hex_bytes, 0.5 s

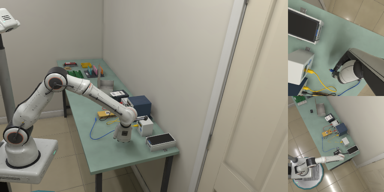R -51 883 1264, -15 38 91, -3 92 -39, 0, tips 21 62 175, 22 84 177, 9 64 89, -14 61 80, -31 59 73. Base. Camera 962, 4 44 90, 100 -9 0

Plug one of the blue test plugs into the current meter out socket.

A4B7F38E99C860A796FFF800800800800800800800800800800800800800800800800800800
